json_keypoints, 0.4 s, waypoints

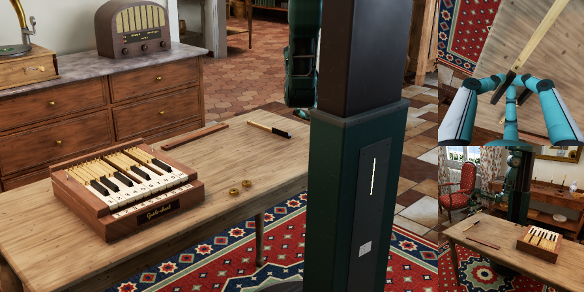R 343 -279 78, 0 0 -100, -9 100 0, 11, tips 0 -18 153, 11 6 151, -9 5 152. Base. Camera -841 900 680, 76 -51 -40, -57 -82 -3
{"arm": {"points": [342.8, -279.6, 197.6, 344.1, -294.8, 77.6, 341.4, -263.6, 77.7], "thumb": [0.0, -18.4, 152.6], "index": [10.8, 6.3, 151.4], "middle": [-9.5, 5.5, 151.8]}, "base": [0.0, 0.0, 0.000]}

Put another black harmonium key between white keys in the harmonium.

{"arm": {"points": [430.0, -174.0, 198.8, 427.4, -184.5, 78.9, 429.8, -164.7, 78.7], "thumb": [0.0, -12.4, 149.6], "index": [10.8, 2.7, 150.4], "middle": [-9.5, 2.5, 150.8]}}
